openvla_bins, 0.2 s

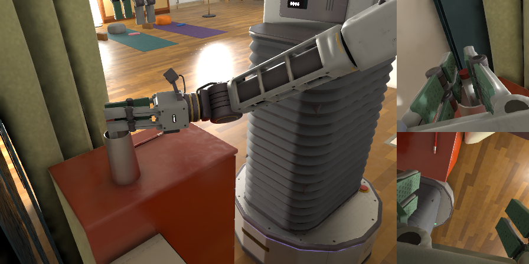R -170 -297 801, 5 86 50, -62 -37 70, 112. L -171 -32 619, -98 13 -14, -19 -49 85, 16. Camera 430, -5 -86 -50

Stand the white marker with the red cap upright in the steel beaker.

128 128 128 128 128 128 255 128 130 129 128 128 128 0
